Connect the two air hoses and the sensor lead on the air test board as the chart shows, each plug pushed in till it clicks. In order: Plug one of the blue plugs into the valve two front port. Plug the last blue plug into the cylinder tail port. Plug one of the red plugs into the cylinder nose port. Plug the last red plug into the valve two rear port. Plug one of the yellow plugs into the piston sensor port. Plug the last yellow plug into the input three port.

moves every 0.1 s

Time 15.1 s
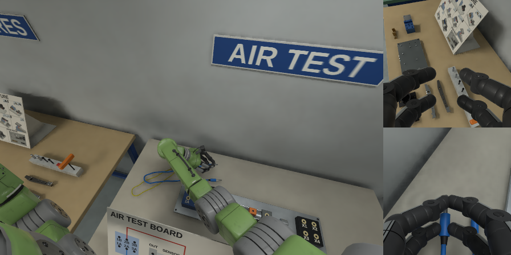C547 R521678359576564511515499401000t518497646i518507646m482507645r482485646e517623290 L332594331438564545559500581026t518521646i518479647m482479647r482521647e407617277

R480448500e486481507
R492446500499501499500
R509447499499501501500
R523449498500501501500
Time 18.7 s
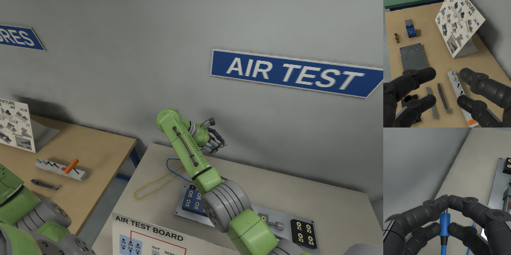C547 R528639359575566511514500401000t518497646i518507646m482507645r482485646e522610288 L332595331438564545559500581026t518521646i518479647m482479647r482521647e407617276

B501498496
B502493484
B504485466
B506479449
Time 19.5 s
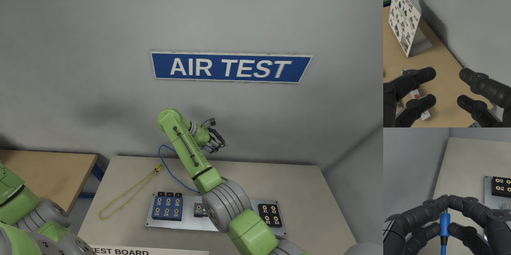C547 R527640358574566510514500401000t518497646i518507646m482507645r482485646e518610286 L331594331438564545559501581026t518521646i518479647m482479647r482521647e403617273

B502492480
hold
hold
hold
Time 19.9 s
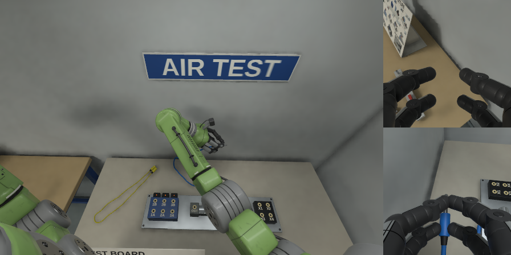C547 R528639359575565511514500401000t518497646i518507646m482507645r482485646e523610288 L332595331439565545559500581026t518521646i518479647m482479647r482521647e408617277

hold
hold
hold
hold
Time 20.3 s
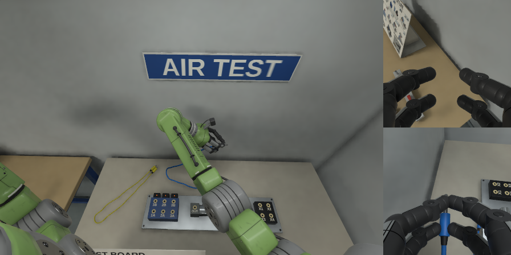C547 R528640359575566510514500401000t518497646i518507646m482507645r482485646e521610287 L332594331438564545559500581026t518521646i518479647m482479647r482521647e407617276

hold
hold
hold
hold
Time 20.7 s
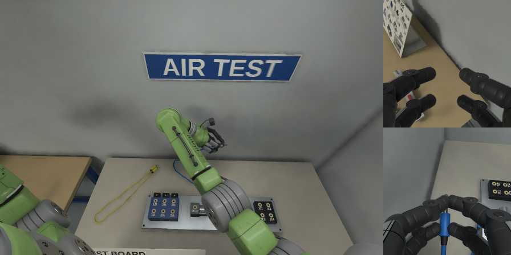C547 R528639359575565511514500401000t518497646i518507646m482507645r482485646e522610288 L332595331439565545559500581026t518521646i518479647m482479647r482521647e407617277

hold
hold
hold
hold
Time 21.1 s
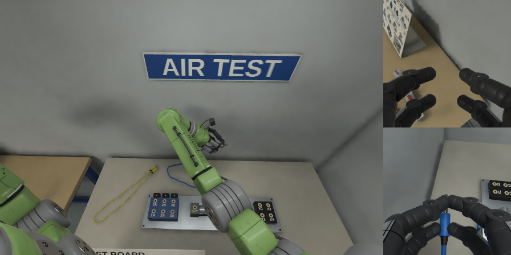C547 R528640359575566511514500401000t518497646i518507646m482507645r482485646e522610287 L332595331438564545559500581026t518521646i518479647m482479647r482521647e407617276

hold
hold
hold
hold
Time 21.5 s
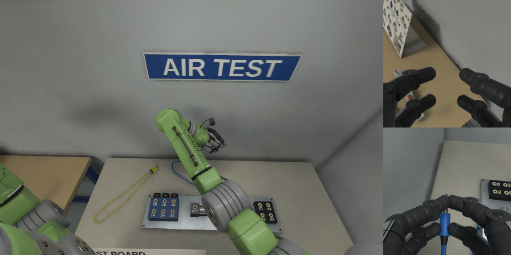C547 R528639359575566511514500401000t518497646i518507646m482507645r482485646e522610288 L332595331438565545559500581026t518521646i518479647m482479647r482521647e407617276

hold
hold
hold
hold
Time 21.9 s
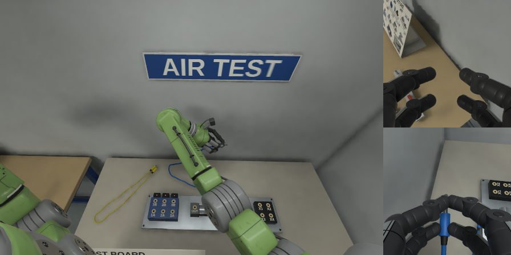C547 R528639359575566511514500401000t518497646i518507646m482507645r482485646e522610288 L332595331438564545559500581026t518521646i518479647m482479647r482521647e407617276

hold
hold
hold
hold
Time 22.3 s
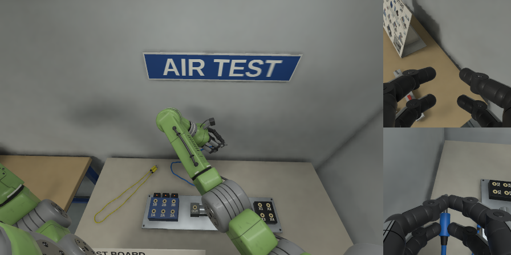C547 R528639359575566511514500401000t518497646i518507646m482507645r482485646e522610288 L332595331438564545559500581026t518521646i518479647m482479647r482521647e407617276

R496502497497497503500
R489504495494494505500
R480507493491491508500e496490499 Le499500501
R473510492488489511500e496486499 Le498500501
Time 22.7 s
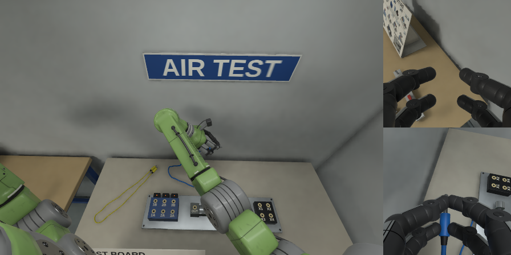C547 R521643357568573510524492403000t518497646i518507646m482507645r482485646e521609287 L332595331438565545559500581026t518521646i518479647m482479647r482521647e407617276

R470512491486487513500
R469513491486486514500
R469513491486486514500
R469513490485486514500
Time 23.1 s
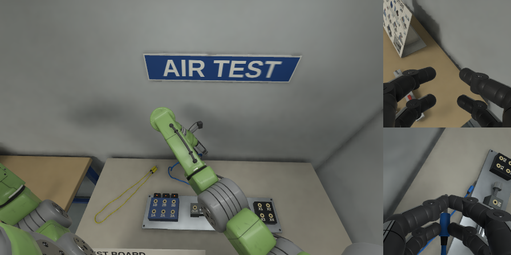C547 R507649354552585506545479413000t518497646i518507646m482507645r482485646e519606287 L332596331438564545559500581026t518521646i518479647m482479647r482521647e407618277

R470514488485486514500
R471514487485486514500
R472514485485486514500
R473514484485486514500
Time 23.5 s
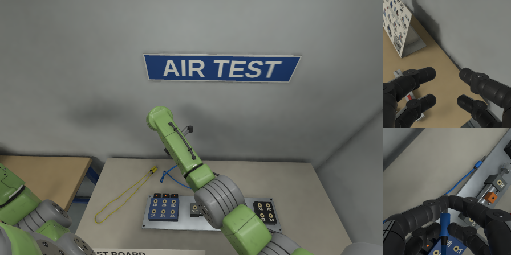C547 R494656348534594494566471431000t518497646i518507646m482507645r482485646e517606289 L332596331438564545559500581026t518521646i518479647m482479647r482521647e407618277

R475515481485486515500
R477515478485487515500
R479515476485487514500
R480516474485486514500
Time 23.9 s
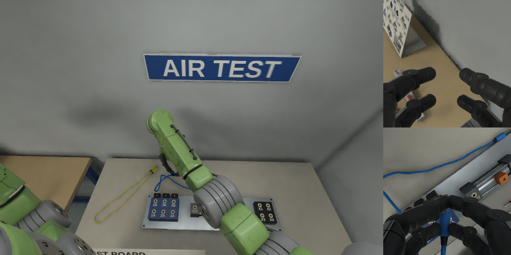C547 R483663339519596478584473452000t518497646i518507646m482507645r482485646e517608289 L332596331438564545559500581026t518521646i518479647m482479647r482521647e407618277

R482515471486486514500
R484516469486486514500
R484515468485487514500
R484516467485487514500
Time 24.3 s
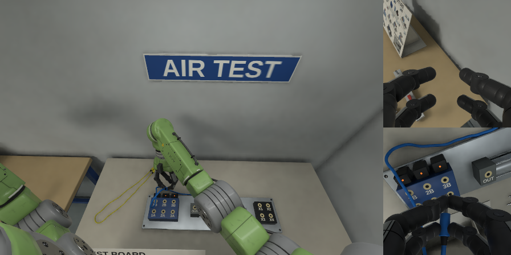C547 R475669326506592461595483475000t518497646i518507646m482507645r482485646e517611288 L332596331438564545559500581026t518521646i518479647m482479647r482521647e407618277

R485517467485487513500
R485518468486487513500
R487519472488488512500
R490519478490491509500
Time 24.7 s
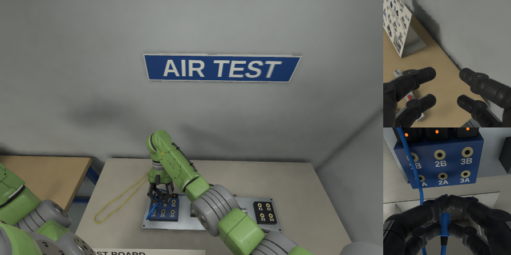C547 R469677313500583444600496495000t518497646i518507646m482507645r482485646e516616287 L332596331438564545559500581026t518521646i518479647m482479647r482521647e407618277

R495518486494495505500
R499514494498498503500
R501508498
hold
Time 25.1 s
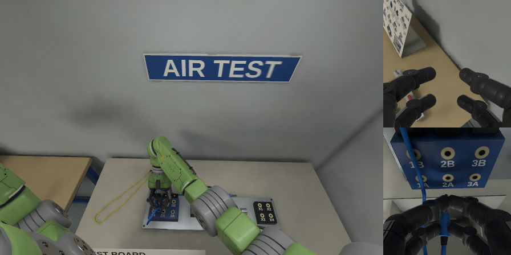C547 R468682311499581441600500499000t518497646i518507646m482507645r482485646e516619287 L332596331438564545559500581026t518521646i518479647m482479647r482521647e407618277

R501499499
hold
hold
hold
hold
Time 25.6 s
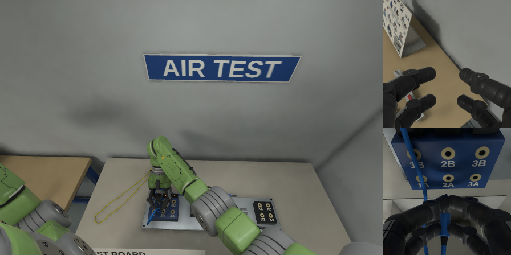C547 R468682311499581441600500498000t518497646i518507646m482507645r482485646e516619287 L332596331438564545559500581026t518521646i518479647m482479647r482521647e407618277

Rt500514491i500477486
Rt500488500i500506499
Rt500482504i500511503
Rt500476506i500515505
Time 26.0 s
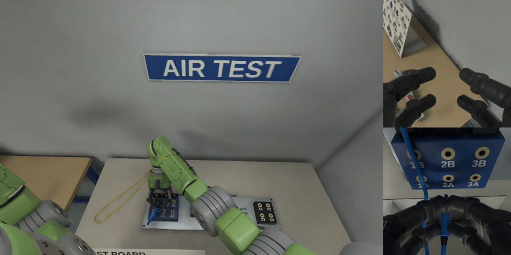C547 R468682311499581441600500498007t518487646i518510645m482507645r482485646e516619287 L332596331438564545559500581026t518521646i518479647m482479647r482521647e407618277

Rt500476504i500515504
Rt500475502i500516503
Rt500475499i500516502
Rt500475497i500516501
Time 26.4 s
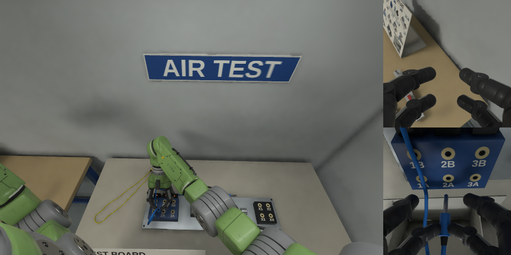C547 R468682311499581441600500498059t518455651i518530651m482507645r482485646e516619287 L332596331438564545559500581026t518521646i518479647m482479647r482521647e407618277

Rt500477496i500516501
Rt500484497i500516500
Rt500489498i500516499
hold
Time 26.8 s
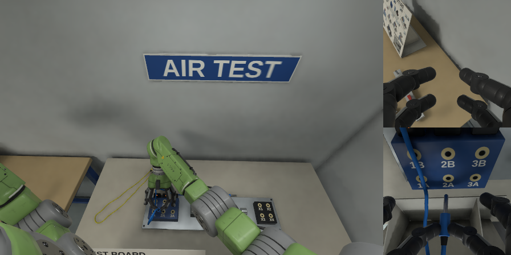C547 R468682311499581441600500498103t518431647i518549651m482507645r482485646e516619287 L332596331438564545559500581026t518521646i518479647m482479647r482521647e407618277

hold
R502501499
R502504500
R502505501
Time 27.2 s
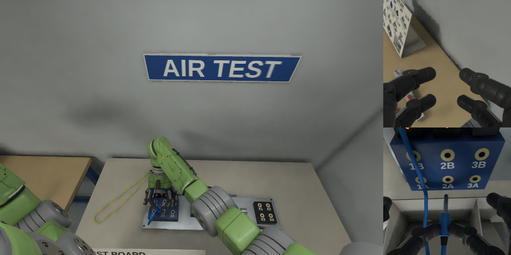C547 R468683311499581441600500499111t518428646i518555650m482507645r482485646e516619288 L332596331438564545559500581026t518521646i518479647m482479647r482521647e407618277

R502504501
R503505500
R503505500
R502504500
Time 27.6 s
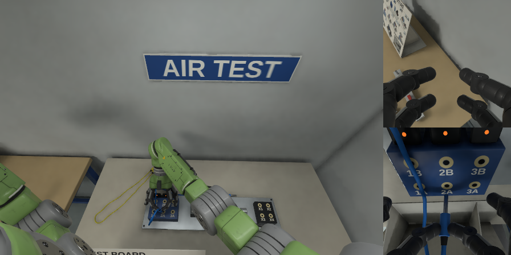C547 R469686312499581441600500498111t518428646i518555650m482507645r482485646e515620288 L332596331438564545559500581026t518521646i518479647m482479647r482521647e407618277

R502504500
R502505500
R502505500
R501504500
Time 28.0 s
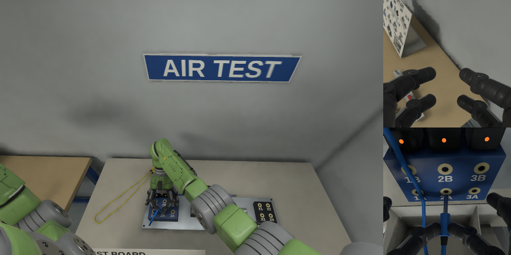C547 R469688312499581441600500498111t518428646i518555650m482507645r482485646e515620289 L332596331438564545559500581026t518521646i518479647m482479647r482521647e407618277

R502504500
R502504499
R502503500
R502501501
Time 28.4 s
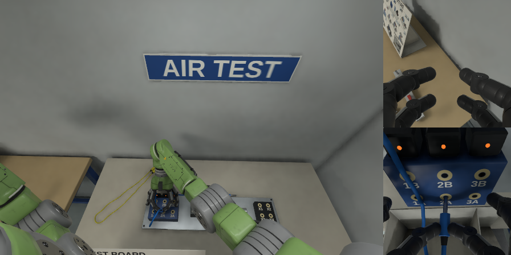C547 R469690313499581441600500498111t518428646i518555650m482507645r482485646e515620290 L332596331438564545559500581026t518521646i518479647m482479647r482521647e407618277

R503500503
R503501503
R503501502
R502500501
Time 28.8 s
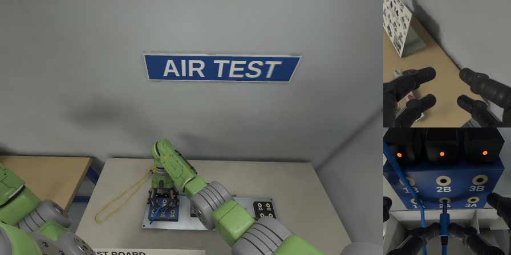C547 R470691314499581441600500498111t518428646i518555650m482507645r482485646e515619291 L332596331438564545559500581026t518521646i518479647m482479647r482521647e407618277

hold
hold
hold
hold
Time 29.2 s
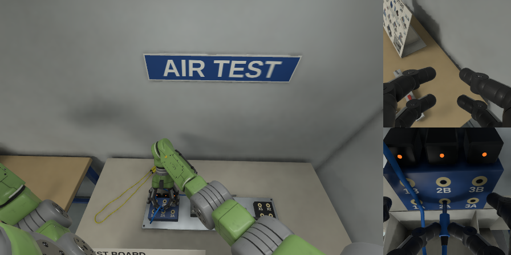C547 R470691315499581441600500498111t518428646i518555650m482507645r482485646e515619291 L332596331438564545559500581026t518521646i518479647m482479647r482521647e407618277

R502502498
R501505498
R501506498
R502507498
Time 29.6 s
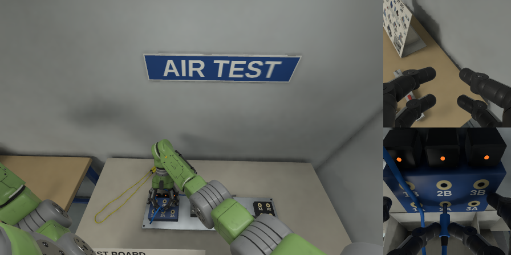C547 R469692315499581441600500498111t518428646i518555650m482507645r482485646e514619292 L332596332438564545559500581026t518521646i518479647m482479647r482521647e407618277

R502509498
R502510498t500492497i500516496
R503512498i500516496
R504515498t500493498i500516496
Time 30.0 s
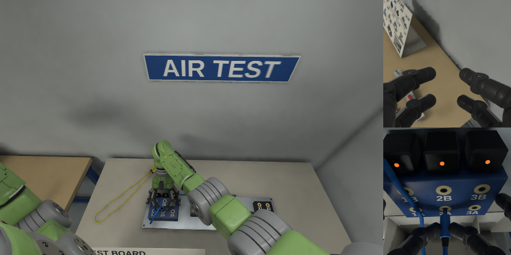C547 R469694316499581441600499498126t518421644i518568647m482508645r482486646e513618294 L332596332438564545559500581026t518521646i518479647m482479647r482521647e407618278

R502514498t500495498i500516494
R502513497t500495498i500513494
R502509497t500494497i500508497
R503507496t500495498
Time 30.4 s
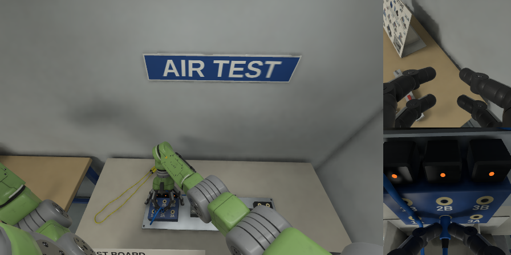C547 R469697315499581441600500498126t518414641i518581642m482508645r482486646e512617295 L332596332438564545559500581026t518521646i518479647m482479647r482521647e407618277

R503507496
hold
R502505496
R502502496
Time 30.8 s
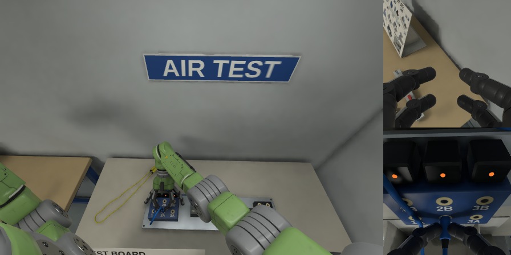C547 R469697315499581441600500498126t518412640i518581643m482507645r482486646e512617295 L332596332438564545559500581026t518521646i518479647m482479647r482521647e407618277

R502500496
R502497496
R502496496
R502496496
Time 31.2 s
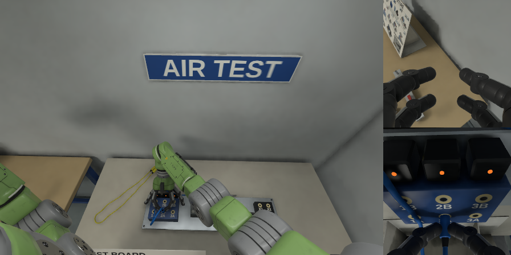C547 R470696314499581442600500498126t518412641i518581643m482507645r482486646e514619292 L332596331438565545559500581026t518521646i518479647m482479647r482521647e407618276

hold
hold
Rt500499499i500503499m500484491r500519491
Rm500506499r500494499
Rm500506499
